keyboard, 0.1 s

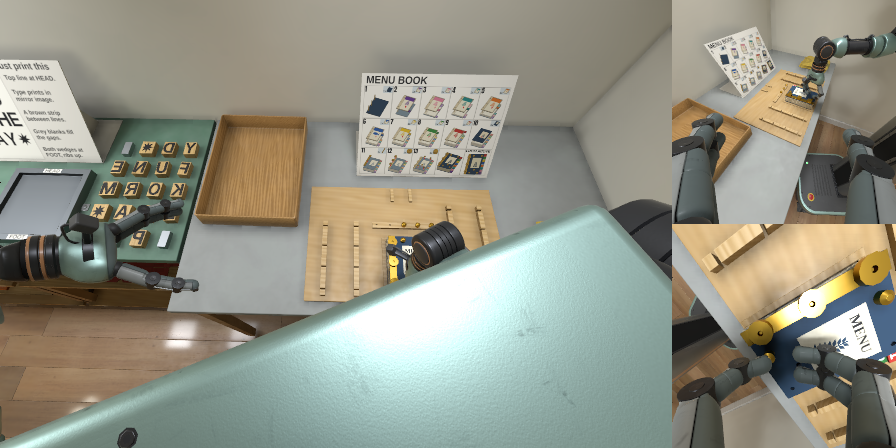R 186 745 208, 0 100 0, 48 0 88, 21, tips 0 -21 133, 12 16 130, -12 17 131. L -256 461 190, 80 50 32, 37 0 -93, 126, tips 0 75 145, 12 -74 147, -12 -74 147. Base. Camera 816, 0 90 44, 100 0 0

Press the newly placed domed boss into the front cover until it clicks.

R> d1 r3 w22 q9 thumb 0 4 -3
